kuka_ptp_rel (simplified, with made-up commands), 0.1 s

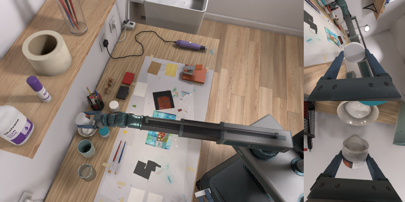R joints 38 170 170 -2 -18 2, 812 -768 139, 74 -59 -32, 62 78 0, 66. L joints -9 59 43 90 -96 165, 486 -140 216, -26 -97 0, -25 7 97, 66. Torso joints 486. Camera 741 -158 1252, -25 -41 -88, -87 50 1

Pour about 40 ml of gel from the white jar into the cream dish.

R: PTP_REL {A1 0.08, A2 -2.0, A3 -2.0, A4 -0.64, A5 2.99, A6 0.66}
R: GRIP(56.2)
L: GRIP(55.6)
